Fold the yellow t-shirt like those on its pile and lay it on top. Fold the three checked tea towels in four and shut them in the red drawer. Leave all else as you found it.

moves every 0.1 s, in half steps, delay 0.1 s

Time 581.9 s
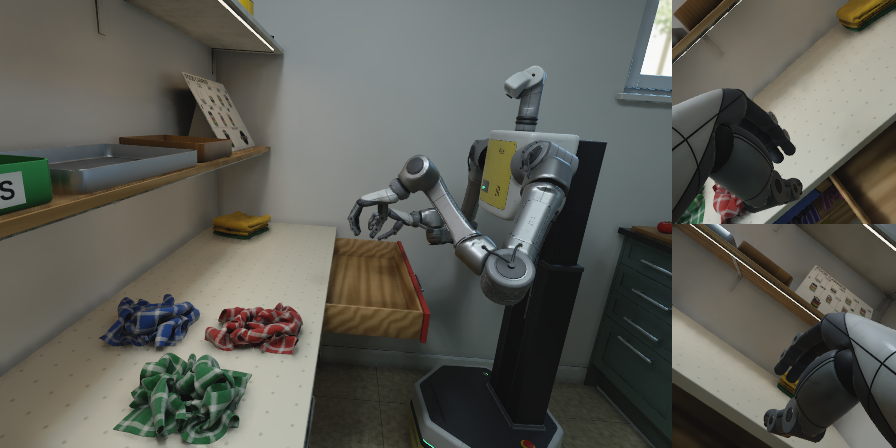C515 R542600594430571496429430495039t514523634i524578635m506579636r488579631e650608661 L524576509487599503597514480026t515470634i525428636m507428635r489428632e600579444

R456478500504498470500e395490495
R458478499504498470500
R461478500504498470500
R463478501503498468500
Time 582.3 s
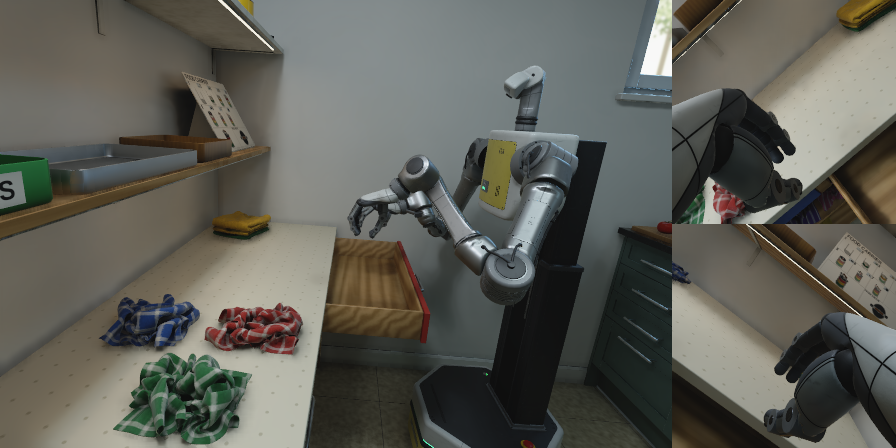C515 R532596594448585496415448492039t514523634i524578635m506579636r488579631e628607660 L524576509487599503597514480026t515470634i525428636m507428635r489428632e600579444

R468480502504498470500
R471482500502496471500
R474484501502498471500
R478486501503498472500
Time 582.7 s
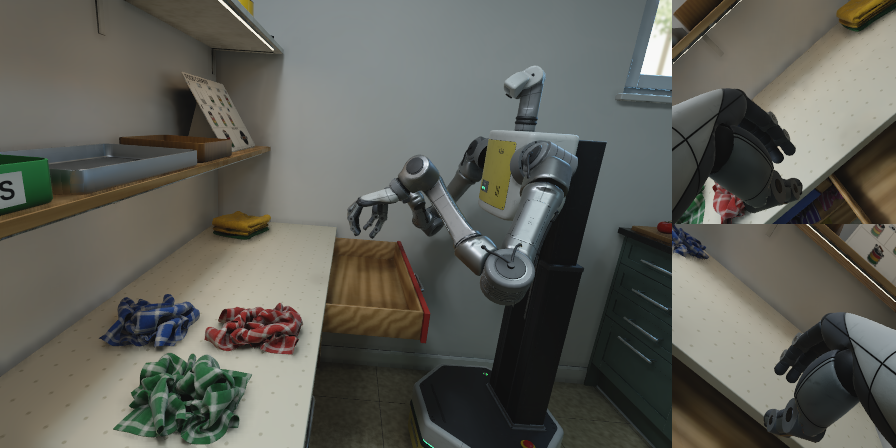C515 R525593594469595497406469489039t514523634i524578635m506579636r488579631e610602657 L524576509487599503597514480026t515470634i525428636m507428635r489428632e600579444

R483488501503498477500e443472491
R489490501501498482500
R494492501501500488500
R498496501501500493500
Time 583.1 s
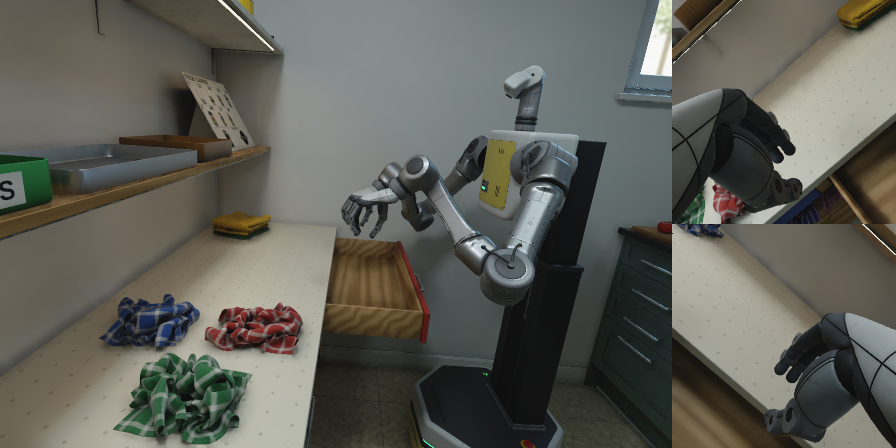C515 R522591594487599498402487487039t514523634i524578635m506579636r488579631e598596654 L524576509487599503597514480026t515470634i525428636m507428635r489428632e600579444

hold
hold
hold
B501504500
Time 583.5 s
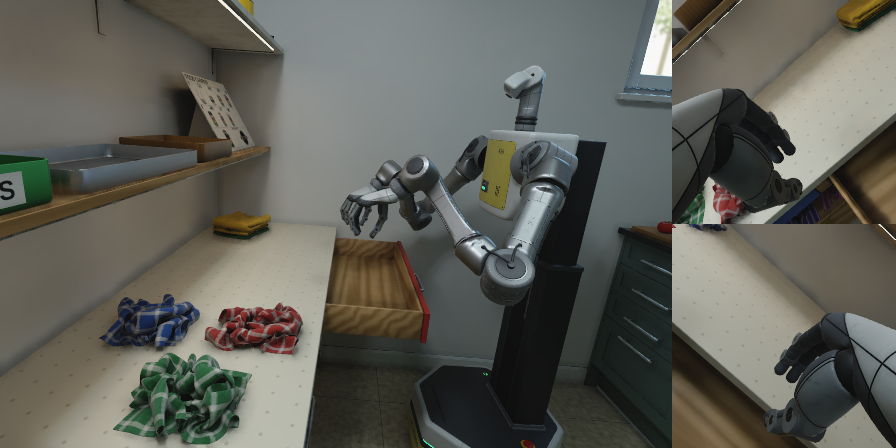C515 R522591594490599499401490487039t514523634i524578635m506579636r488579631e596596653 L524576509487599503597514480026t515470634i525428636m507428635r489428632e600579444

B504511500
B507520500
B510528500
B512536500
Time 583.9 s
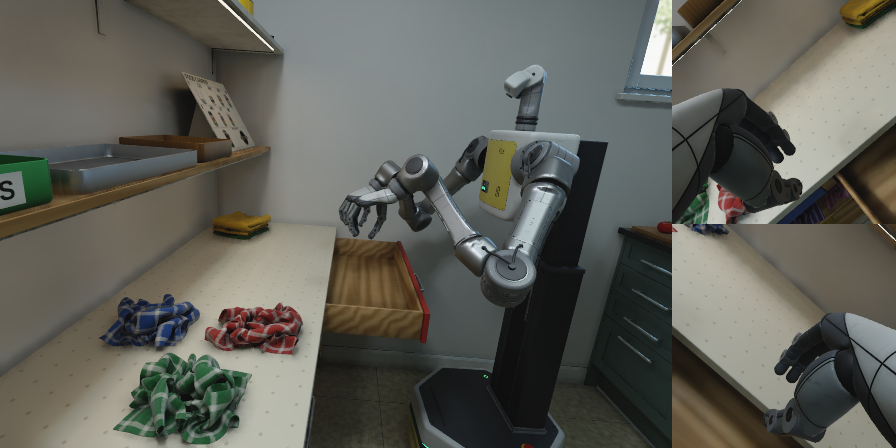C515 R520591589490599498401490487039t514523634i524578635m506579636r488579631e594596649 L522576503487599502597514480026t515470634i525428636m507428635r489428632e599579439

B515543500
B517550500
B519555500
B520560500
